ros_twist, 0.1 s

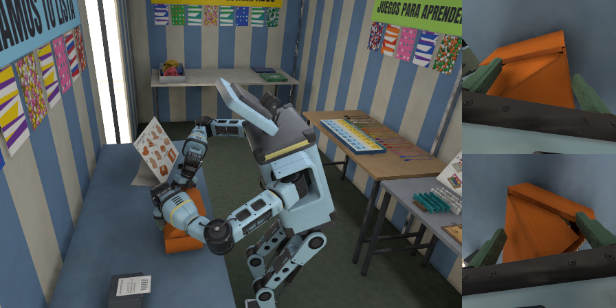R 489 -70 119, 33 16 -93, -73 -59 -36, 110. L 504 142 111, -17 -12 -98, 92 -39 -11, 110. Base. Camera 422 1246 1041, -12 -88 -46, -99 11 4

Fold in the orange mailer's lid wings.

right_twist: {linear: {x: 0.000, y: 0.000, z: 0.000}, angular: {x: 0.00, y: 0.00, z: 0.00}}
right_gripper: {position: 0.110}
left_twist: {linear: {x: 0.000, y: 0.000, z: 0.000}, angular: {x: 0.00, y: 0.00, z: 0.00}}
left_gripper: {position: 0.110}
cmd_vel: {linear: {x: 0.000, y: 0.000}, angular: {z: 0.00}}
